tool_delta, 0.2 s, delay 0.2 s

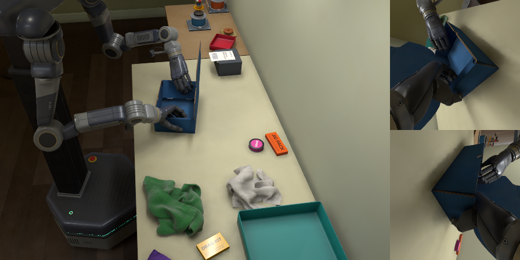R -56 1010 1066, 71 70 -13, 15 4 99, 4, tips 11 37 122, 20 56 124, 5 57 125, -12 58 121, -28 57 109. L -40 982 1288, 45 89 -4, 7 1 100, 40, tips 15 -20 124, 21 -76 125, 4 -75 125, -12 -72 122, -27 -75 109. Base. Camera 1034, 0 69 72, 100 0 0

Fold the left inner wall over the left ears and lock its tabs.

R507499509500500499496t507525489i500490496m500494497r500499499l500499500 L511509529492479500488t501492499i500506499m500505500r500504500l500505500 B500500500
